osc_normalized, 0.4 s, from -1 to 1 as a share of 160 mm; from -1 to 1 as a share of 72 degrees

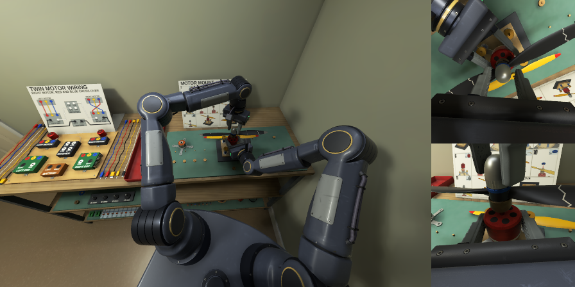R 545 114 115, 74 61 -26, 64 -77 0, 57. L 543 113 198, 0 0 -100, 21 98 0, 40. Base. Head 20 52. Camera 45 27 716, 58 21 -79, 35 -94 0

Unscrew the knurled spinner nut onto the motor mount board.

[0.000, 0.000, 0.000, 0.000, 0.000, 0.000, 0.14, 0.001, 0.002, -0.028, 0.000, 0.001, -0.007, 1.00, 0.000, 0.000, 0.000, 0.000, 0.000]
